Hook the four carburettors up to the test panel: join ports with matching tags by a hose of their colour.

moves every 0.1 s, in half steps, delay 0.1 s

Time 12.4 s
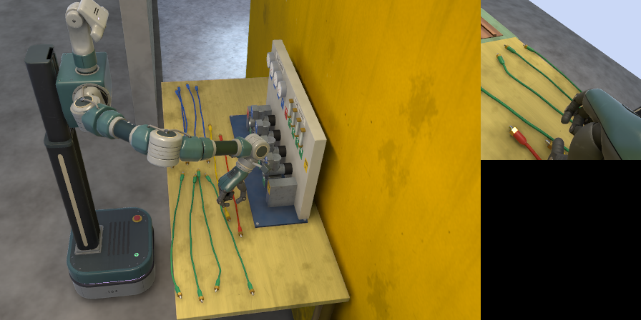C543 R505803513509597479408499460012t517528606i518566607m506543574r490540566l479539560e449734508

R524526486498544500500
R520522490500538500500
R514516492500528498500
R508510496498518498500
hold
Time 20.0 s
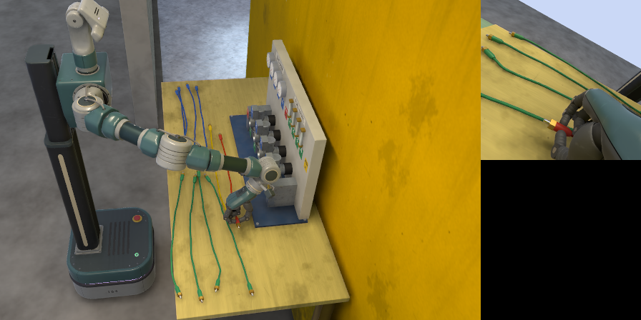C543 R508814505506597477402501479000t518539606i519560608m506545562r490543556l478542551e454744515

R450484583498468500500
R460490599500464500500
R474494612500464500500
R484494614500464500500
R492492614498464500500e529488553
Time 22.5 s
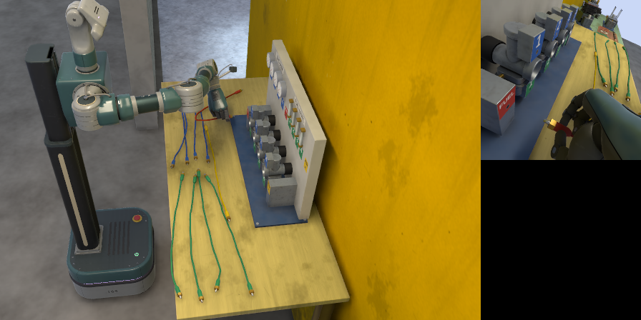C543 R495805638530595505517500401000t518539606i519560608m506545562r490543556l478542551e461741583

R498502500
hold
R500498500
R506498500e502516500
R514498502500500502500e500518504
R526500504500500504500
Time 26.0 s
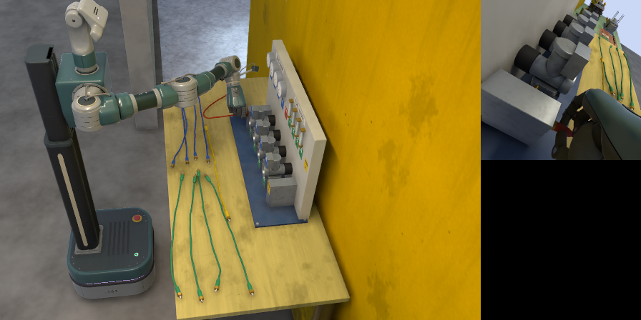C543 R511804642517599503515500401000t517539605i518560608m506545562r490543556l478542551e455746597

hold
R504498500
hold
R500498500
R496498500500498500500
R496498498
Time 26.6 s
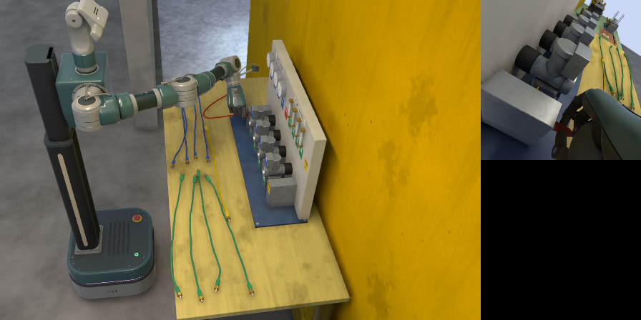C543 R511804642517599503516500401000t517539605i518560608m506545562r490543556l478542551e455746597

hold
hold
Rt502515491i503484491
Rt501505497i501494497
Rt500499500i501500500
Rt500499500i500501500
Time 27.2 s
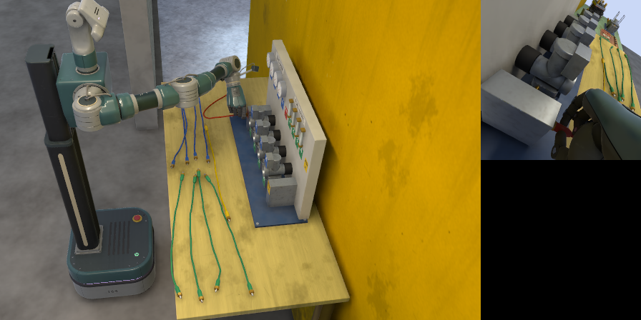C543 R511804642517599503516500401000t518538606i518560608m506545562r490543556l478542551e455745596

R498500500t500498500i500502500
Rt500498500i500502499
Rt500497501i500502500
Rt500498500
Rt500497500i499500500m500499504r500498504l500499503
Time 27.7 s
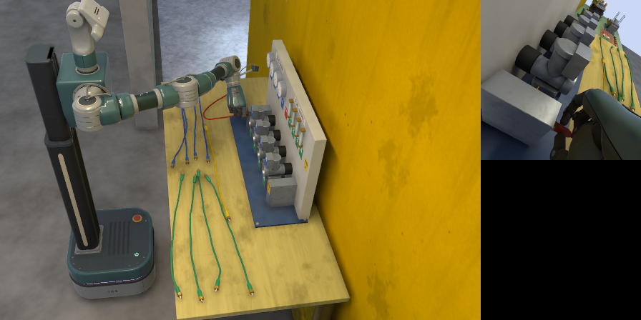C543 R511804642517599503516500401005t517535606i518563608m506545562r490543556l478542551e455745596

Rm500499506
Rt500498500m500500506r500498507l501498506
Rt500498500m500500506l501499503
Rm500499505r500500504
Rm500500502r500500502l500500502
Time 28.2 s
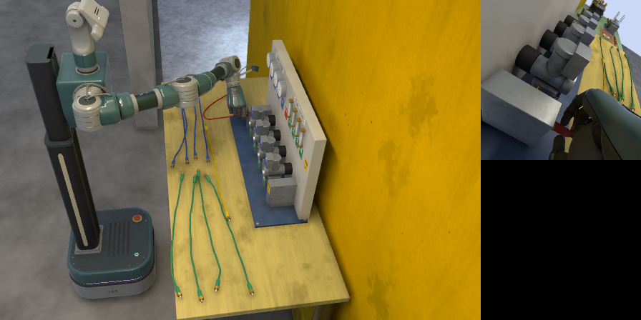C543 R511804642517599503516500401007t517532606i518563608m506544571r490540563l479539556e455745596

Rm500500502r500500502
Rm500500502r500500502
Rl500500502
hold
Rl501500501
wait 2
R496492498
R494486498
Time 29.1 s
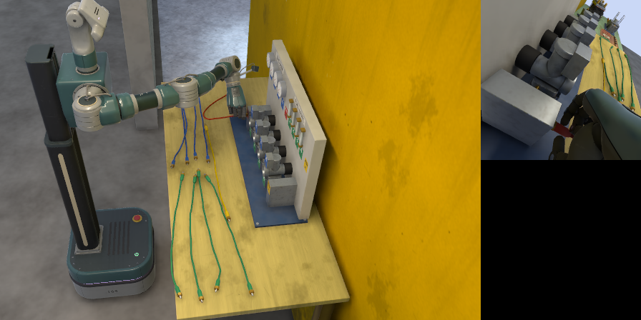C543 R511804642517599503516500401007t517531606i518563608m506544574r490541566l479539559e455745596

R486478498
R476472494
R464468481500504500500
R461468469500508500500
R463478445500516498500
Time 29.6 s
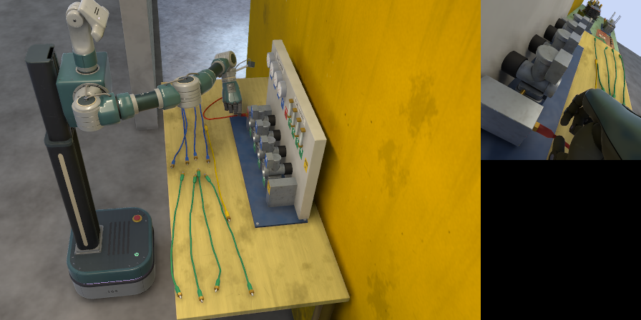C543 R506797639517598503514500401007t517531606i518563608m506544574r490541566l479539559e458741591

R471490423500526498500
R482500402502536498500e521478418
R490510390502540498500e514452416
R492514382500544498500e505440422
R492516382500544498500e501452426
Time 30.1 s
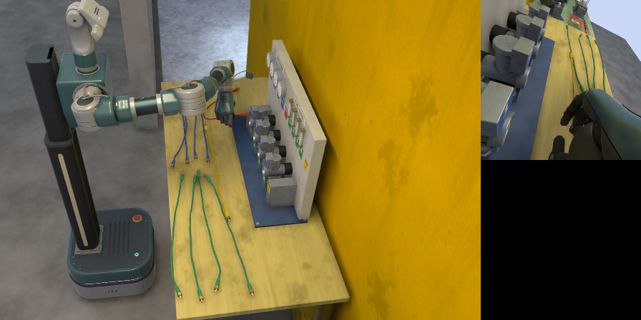C543 R501797615520598499486502401007t517531606i518563608m506544574r490541566l479539559e463734570

R494514384500544496500e499470424
R494516384498544496500e497482424
R494516384498544498500e493490420
R496516386498544498500e491500420
R496514386498544496500
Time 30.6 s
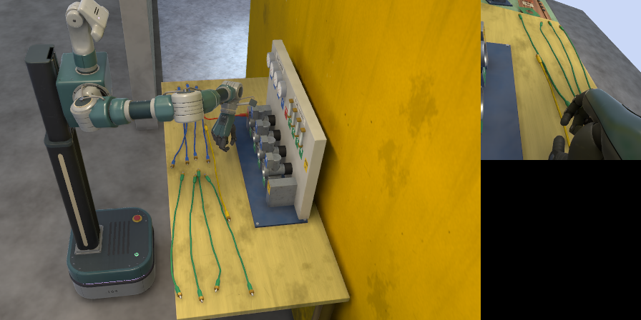C543 R500801583522597490448503415007t517531606i518563608m506544574r490541566l479539559e463725548

R496514386498544496500
R494516386498542498500
R494516386498542498500
R496514386496542496500
R496514390496542496500
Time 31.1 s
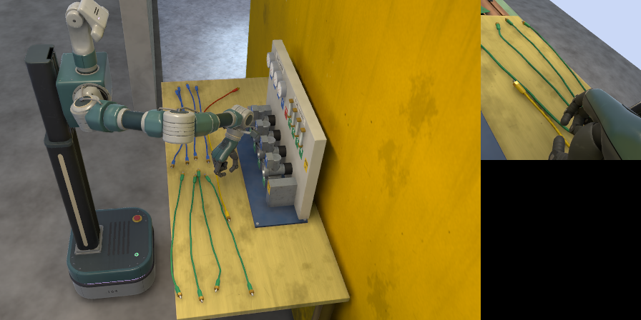C543 R499806551519596481418505443007t517531606i518563608m506544574r490541566l479539559e458728526

R496512400496538496500
R498510414498532498500
R497508440498524498500
R497504464498514500500
R498500486498506500500
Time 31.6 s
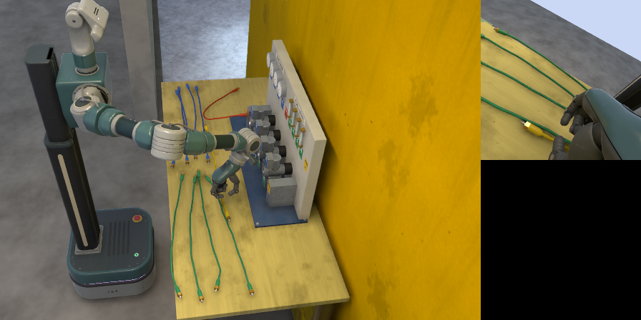C543 R498809527514596474405506469007t517531606i518563608m506544574r490541566l479539559e451731512

R498500498
hold
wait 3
R498496502
R498496504
hold
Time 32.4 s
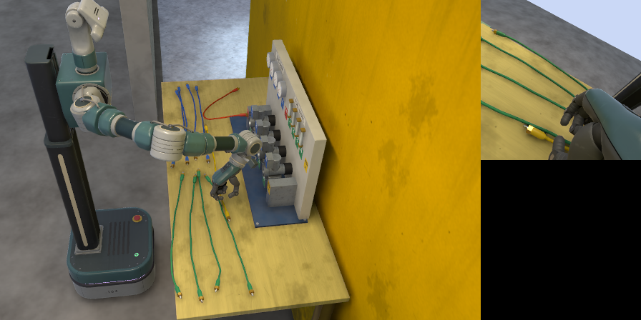C543 R498809526514595473405505470007t517531606i518563608m506544574r490541566l479539559e451732511

hold
hold
R502510488498498502500
R504522476498496506500
R507538468498496506500
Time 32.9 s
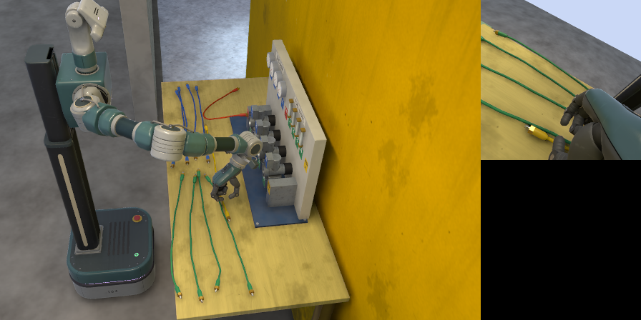C543 R499811524513595473405504469007t517531606i518563608m506544574r490541566l479539559e451732512

R507546466498496506500
R504544478
R500534492
R498522498
R498514500t500502500i500497500
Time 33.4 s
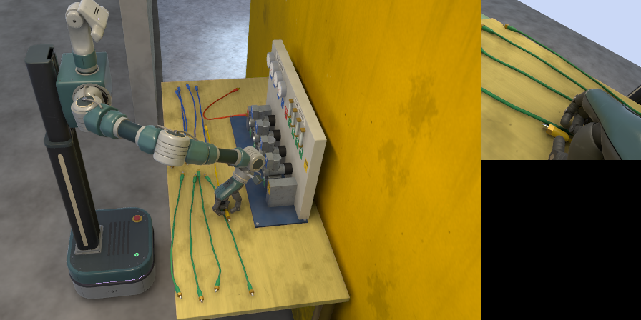C543 R500821518510596472405500467007t517531606i518563608m506544574r490541566l479539559e453739513

R496508502t500505500i500495500
hold
R498498502i501495500
Rt500499500i500499500
Rt501500499i501497498m500500499r500500499l500500499
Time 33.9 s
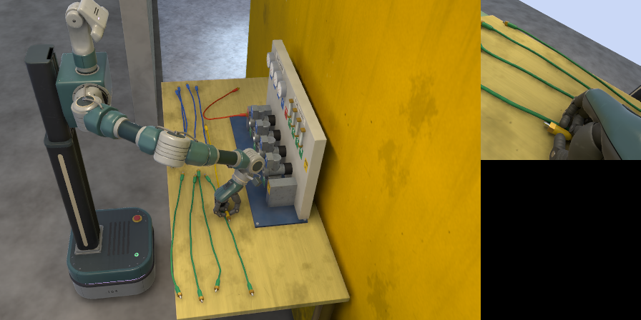C543 R500823518510596472405500467002t517535607i518559609m506544574r490541566l479539559e453740514

Rt501502498i501496497m500500497r500500497l500500497
hold
Ri500496499m500500497r500500497l500500497
Rm500500497r500500497
Rm500500497l500501498
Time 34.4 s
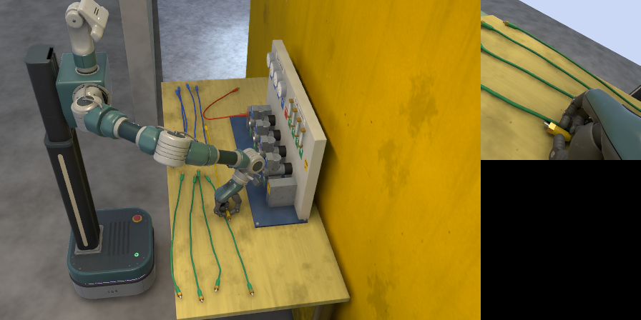C543 R500823518510596472405500467002t518534606i518558608m506544570r490540562l479539556e453740514

R500498502500492500500m500500497r500500497l500501498
R506498504500482500500
R510500506500472500500m500501498r500501498l500501499
R514500508500462500500
R516500508500460498500
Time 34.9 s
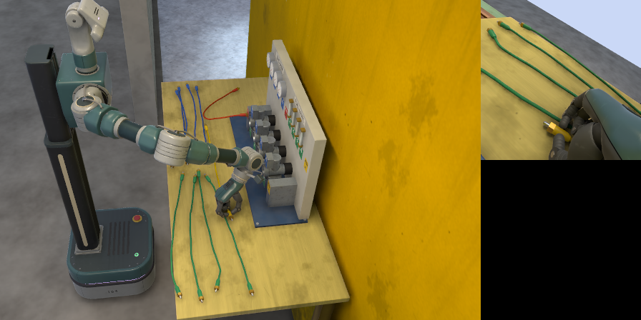C543 R502823519514596474412500453002t518534606i518557608m507544566r490541559l478541553e454739514

R512502506500466500500
R508506504500478500500
R504508502500490500500
R500508502
R498506502
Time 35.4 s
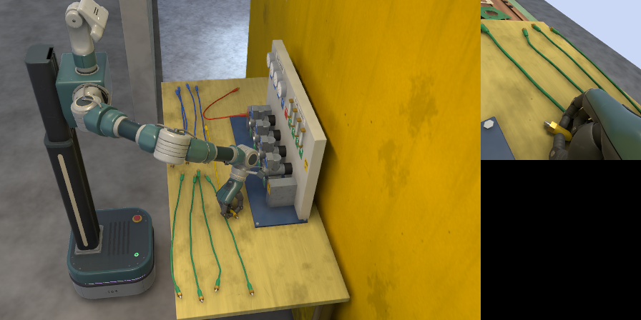C543 R505824520519596478424500435002t518534605i518557607m507545566r490541559l478541553e454738514

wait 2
Rt499507498i501492496m500499500l501499500
Rt500514493i503486491
Rt501520489i504481487m500500499r500501499l500500499
Rt502520489m500501498
Ri505480486r499501498l500501499
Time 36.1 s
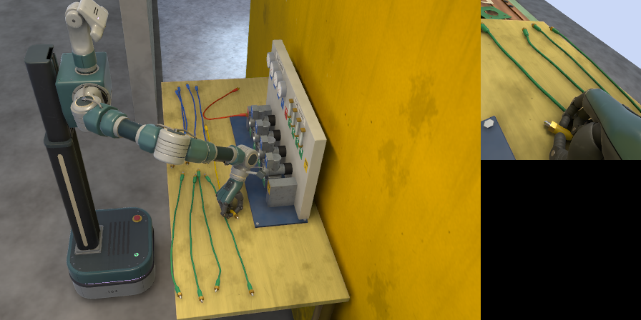C543 R505824520519596478424500435001t518535605i519557607m507544566r490542558l479541553e454739514

Ri504480486m500500498l500501499
hold
R496496500
R496488500
R498470500
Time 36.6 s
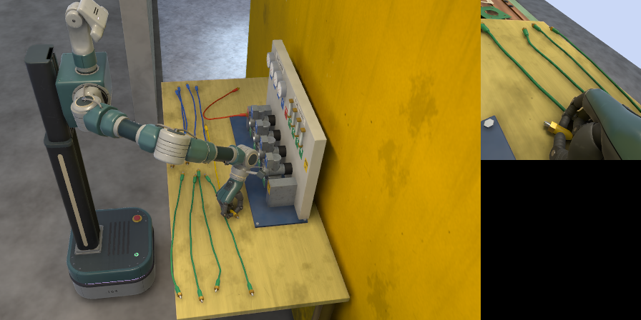C543 R505824520519596478424500435001t518535606i519557607m507545563r490542557l478542551e454738514

R500454502500498498500
R504442502498492498500
R512436502498486500500
R526434500500478500500e496464502
R538432501500468500500
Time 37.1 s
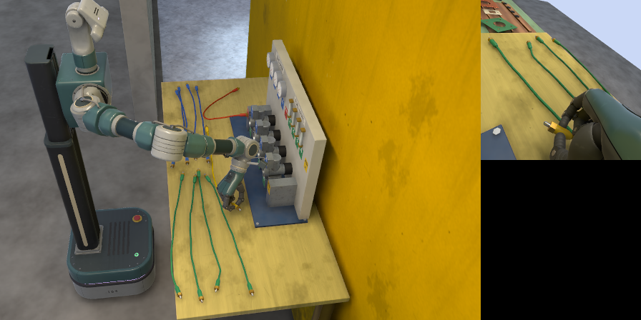C543 R507812520521595478428500430000t518535606i519556608m507545563r490542557l478542551e452732512

R544432501500462500500
R548432499498458498500
R550432499498456498500
R550430499500456498500
R550430499500456498500e488488488
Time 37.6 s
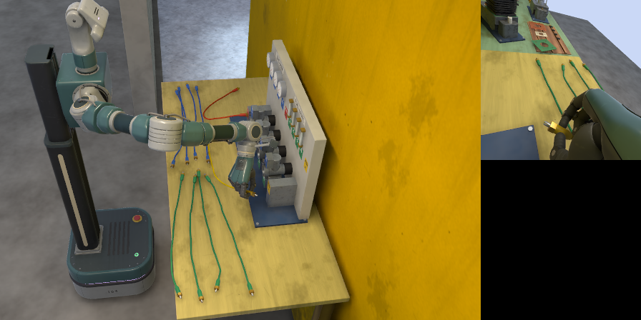C543 R520794520527595487457500410000t518535606i519556608m507545563r490542557l478542551e449723512

R550430499500456498500e488490488
R550432499500456498500e490486492
R550432499500458498500
R546438501498462498500
R538446501498466498500
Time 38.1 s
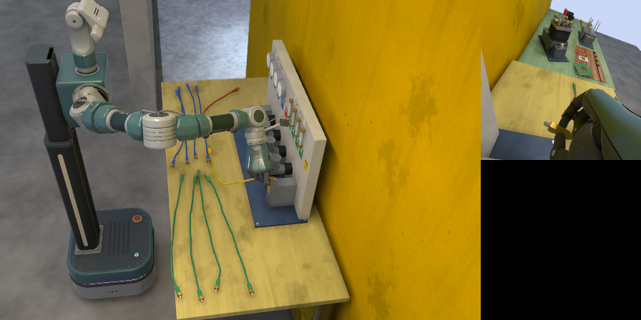C543 R534775520531595499496500400000t518535606i519556608m507545563r490542557l478542551e446718509

R526460500500474498500
R516476500500484500500i504480484r500501499l500500499
R506488502
R500496504500498498500
hold
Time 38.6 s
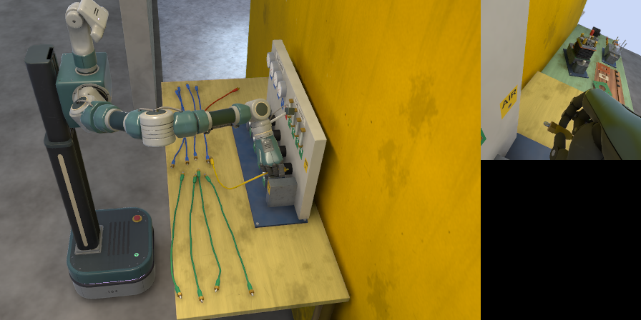C543 R541767520530595504516499401000t518535606i519556608m507545563r490543556l478542551e445716509

R496498500
hold
hold
R512498506500500502500
R526496508500500506500
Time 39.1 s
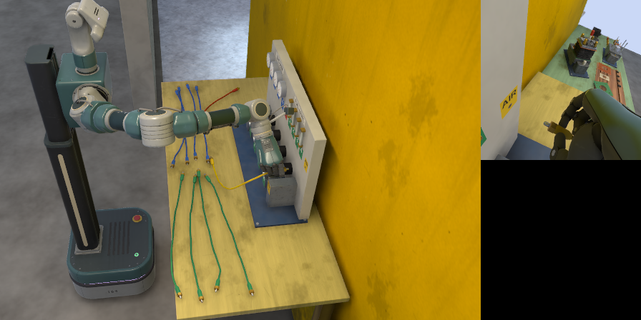C543 R541766519531595505516499401000t518535606i519556608m507545563r490543556l478542551e445716509

R534496511500500506500
R530496511498500504500
R516496506
hold
hold
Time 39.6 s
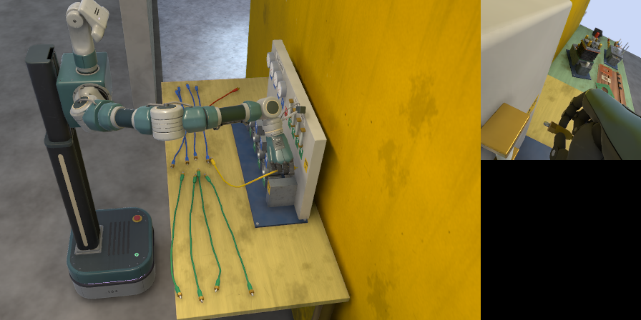C543 R549766522527596504517500401000t518535606i519556608m507545563r490543556l478542551e451717517

R496498500500500500500
hold
hold
hold
hold
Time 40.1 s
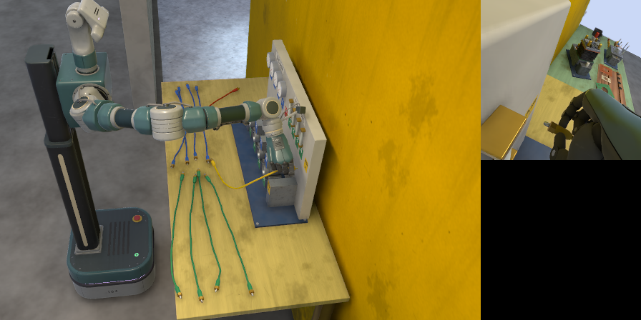C543 R549766521527596504517500401000t518535606i519556608m507545563r490543556l478542551e451717517

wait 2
R504496502
R510494500500502502500
R518494500
R520496502
R518496504
R514496504
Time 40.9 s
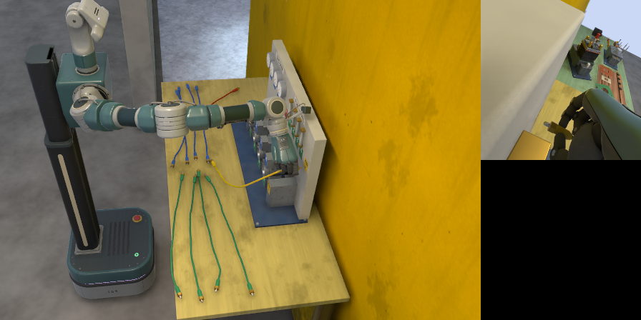C543 R553765521526596504516500401000t518535606i519556608m507545563r490543556l478542551e454718522

R512496504498500500500
R512496504
R512496506500502500500
R512496506
R510496506
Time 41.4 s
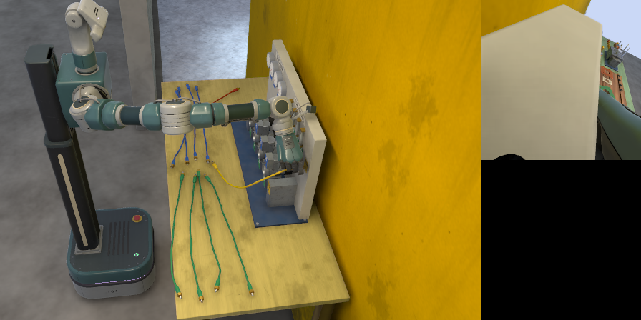C543 R556765522526597504515500401000t516535606i519557608m507545563r490543556l478542551e457721529

R506494506
Rt506519489i505480483
hold
hold
R502496504
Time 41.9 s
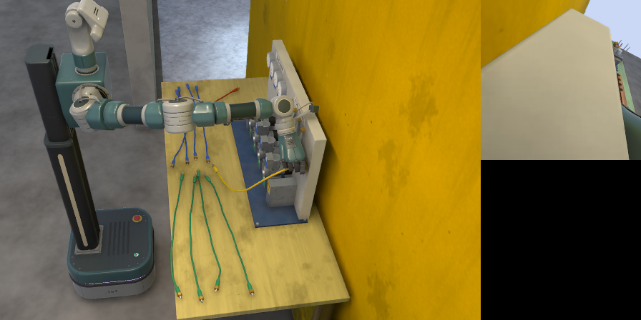C543 R557765522526597504514500401000t516535606i518557608m507545563r490543556l478542551e458721531

R504496504
R500496502
R494496500
R494496500500498500500
hold
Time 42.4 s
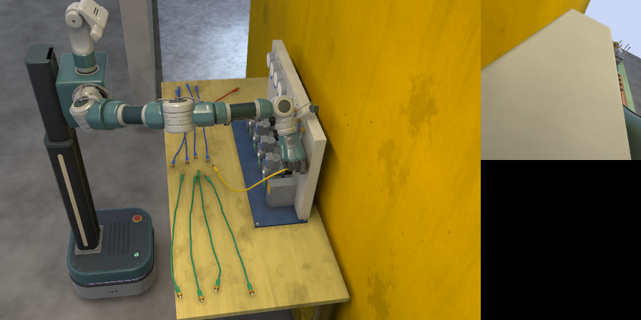C543 R558765522526597504515500401000t516535606i519556608m507545563r490543556l478542551e458721531

hold
Rt503513494i503486490
Rt501503499i501496498
R496494500t500499500i500501500
Rt500498500
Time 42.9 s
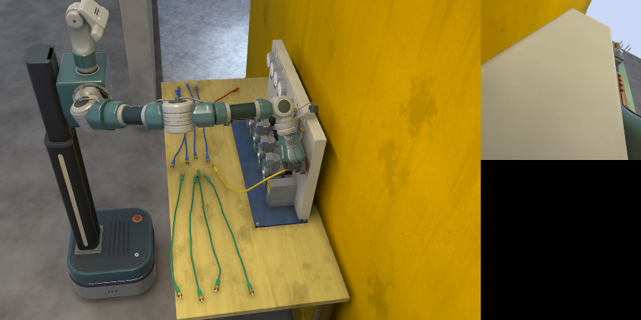C543 R557765522525597504515500401001t517535606i519557608m507545563r490543556l478542551e458721530

Rt500498500i499502499
Rt500497501i499503500
Rt500497500i500503500
Ri500503500m500500501
Rt501500500i500503500m500499505r500499502l500499501
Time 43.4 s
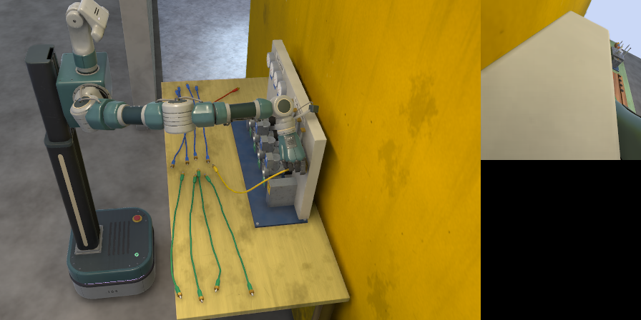C543 R557764522526597504515500401007t517530606i518560608m507545563r490543556l478542551e458721530

Rm500500506r500498506l501498505
Rm500500506r500499504l501498504
Rm500500506r500499506l501499506
Rm500499505r500499505
Rr500498503l501500504
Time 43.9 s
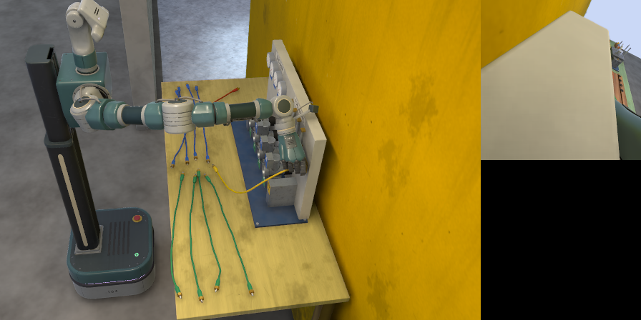C543 R557764522525597504515500401008t518531607i518563608m507544572r490541563l478539557e458721530

Rr500500502
Rr500500501
Rr500500501
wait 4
R494494502
R490486502
R482476500
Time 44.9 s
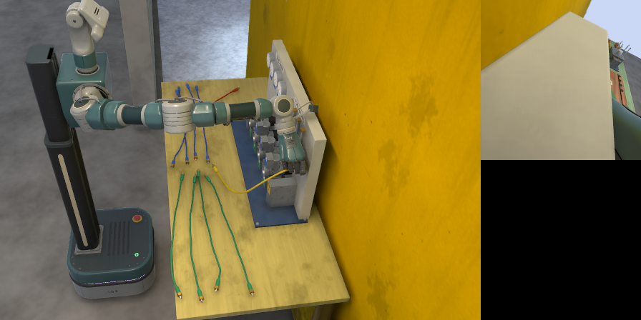C543 R557764522525597504515500401007t518531607i518563608m507543574r490540566l479540560e457721530

R470470499
R456470503500496500500
R444470507500490500500
R436480519500480500500
R433494537500470500500
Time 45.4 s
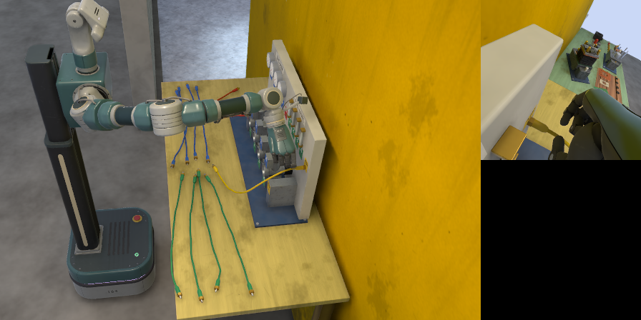C543 R547757523526597505521500402007t518531607i518563608m507543574r490540566l479540560e451714519

R435512551500462500500
R437522561500454500500e459500445
R437530565500450502500
R437532565500450502500
R437534565500450502500
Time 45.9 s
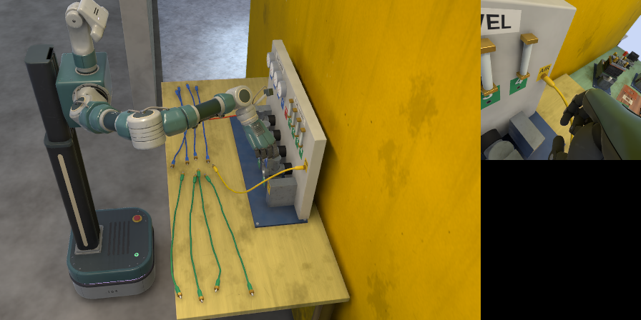C543 R530762537522597514557499418007t518531607i518563608m507543574r490540566l479540560e438712503

R437534565500450500500
R437534565500450500500
R439534565500450502500
R439534565500450502500
R439534565500450500500e482516480
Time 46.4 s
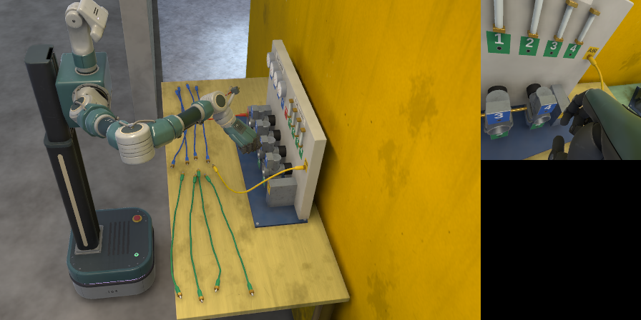C543 R514772555512597521588499453007t518531607i518563608m507543574r490540566l479540560e431718493

R439534563502450500500e486514486
R439534563502450500500
R439536565500450500500
R439534565500450500500
R445530557500456502500
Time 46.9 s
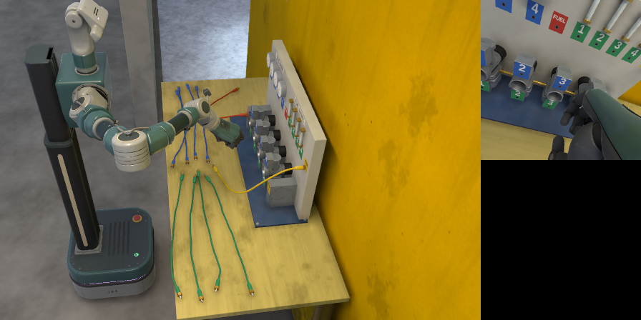C543 R497782572502597524600499498007t518531607i518563608m507543574r490540566l479540560e429722490

R453524549500462500500
R465518537500472500500
R478510524500484500500
R490504512500492500500
R496500504
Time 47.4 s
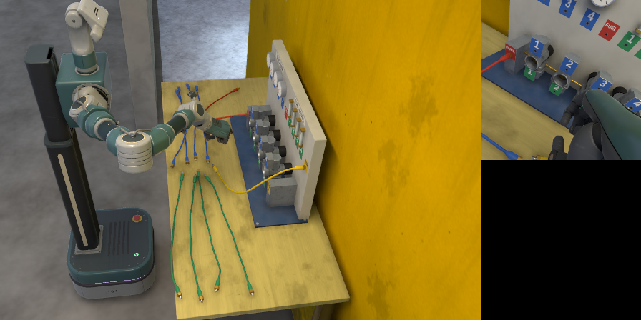C543 R488787582495597523597499525007t518531607i518563608m507543574r490540566l479540560e431724491

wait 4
R500500502
hold
hold
hold
R498514498500496500500t500498500i500502500e496502496
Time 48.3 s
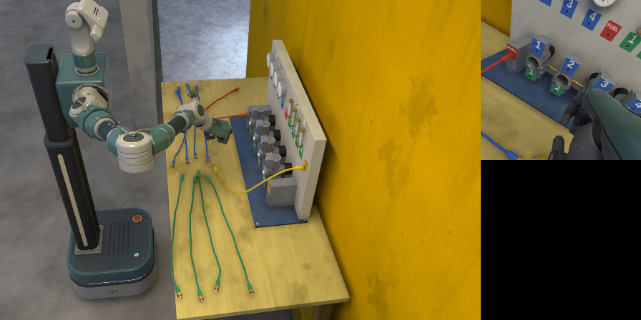C543 R488787582495597523597499525007t518531607i518563608m507543574r490540566l479540560e431724491

R496530492500490500500e494508494
R496550486502484500500e490528486
R494566482502478502500e490548482
R494574482500478502500
R496572484500484500500
